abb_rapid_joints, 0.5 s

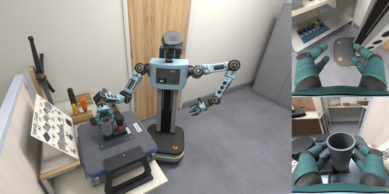R joints 34 22 16 84 62 -71 46, 668 -334 969, 81 49 -31, 52 -85 0, 51, tips 18 -33 130, 19 35 131, -19 35 131, -19 -32 131. L joints 34 110 -100 134 145 -38 -44, 147 230 748, -5 -80 -60, -100 7 0, 59, tips 19 38 131, 19 -37 131, -19 -37 131, -19 37 131. Torso joints 598. Base. Camera 1390 50 1635, -84 -16 -52, -17 98 -2
T_ROB_R: MoveAbsJ [34.5,22.1,15.6,84.0,61.9,-70.7,45.8], vmax, fine, tool0;
T_ROB_R: g_MoveTo 51.5;
T_ROB_R: Set_thumb [18.3,-32.6,130.5];
T_ROB_R: Set_index [18.6,35.1,131.1];
T_ROB_R: Set_middle [-18.6,34.9,131.0];
T_ROB_R: Set_ring [-18.6,-32.4,130.8];
T_ROB_L: MoveAbsJ [34.5,110.1,-99.7,133.9,144.9,-37.5,-44.3], vmax, fine, tool0;
T_ROB_L: g_MoveTo 59.3;
T_ROB_L: Set_thumb [18.7,38.0,131.1];
T_ROB_L: Set_index [18.6,-37.5,130.8];
T_ROB_L: Set_middle [-18.6,-37.4,130.8];
T_ROB_L: Set_ring [-18.6,37.5,130.5];
Set_torso [598.4];
Set_base [0.0,0.0,0.0];

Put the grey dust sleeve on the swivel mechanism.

T_ROB_R: MoveAbsJ [33.9,21.8,15.7,83.8,62.0,-70.1,45.1], vmax, fine, tool0;
T_ROB_R: g_MoveTo 49.6;
T_ROB_R: Set_thumb [18.3,-34.2,130.5];
T_ROB_R: Set_index [18.6,35.7,131.1];
T_ROB_R: Set_middle [-18.6,35.5,131.0];
T_ROB_R: Set_ring [-18.6,-33.9,130.8];
T_ROB_L: g_MoveTo 60.1;
T_ROB_L: Set_thumb [18.7,38.2,131.1];
T_ROB_L: Set_index [18.6,-38.5,130.7];
T_ROB_L: Set_middle [-18.6,-37.7,130.8];
T_ROB_L: Set_ring [-18.6,37.8,130.5];
Set_base [0.0,-0.1,0.0];
